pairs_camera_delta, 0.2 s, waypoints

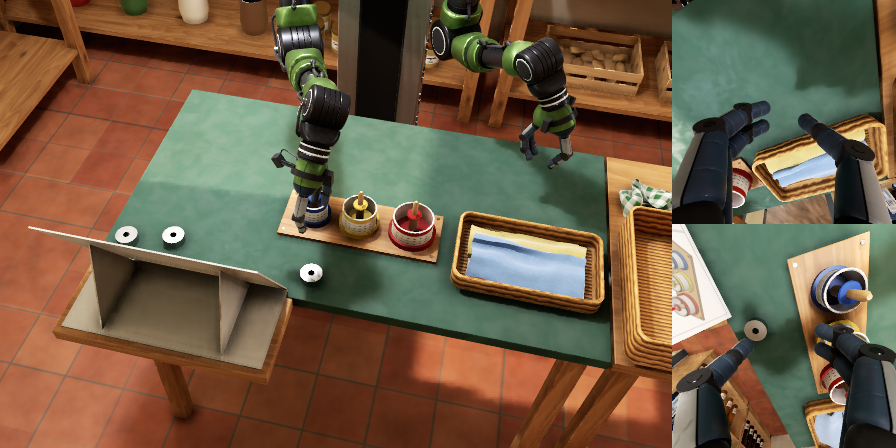R -51 -25 1394, -2 64 77, 40 -70 59, 67, tips 0 -43 146, 12 41 146, -12 41 146. L 461 -150 1523, -1 65 76, 73 53 -44, 31, tips 0 25 145, 12 -23 146, -12 -23 147. Base. Camera 1187, 1 -65 -76

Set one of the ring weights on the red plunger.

R: position x=+1 y=+38 z=-12 rotation rx=-0.2 ry=-1.7 rz=-2.5 grip=+1 thumb thumb_x=+0 thumb_y=+0 thumb_z=+0 index index_x=+0 index_y=+0 index_z=+0 middle middle_x=+0 middle_y=+0 middle_z=+0 | L: position x=+0 y=+0 z=+0 grip=+1 thumb thumb_x=+0 thumb_y=+0 thumb_z=+0 index index_x=+0 index_y=+0 index_z=+0 middle middle_x=+0 middle_y=+0 middle_z=+0 | base forward=+0 left=+0 turn_left=+0.0
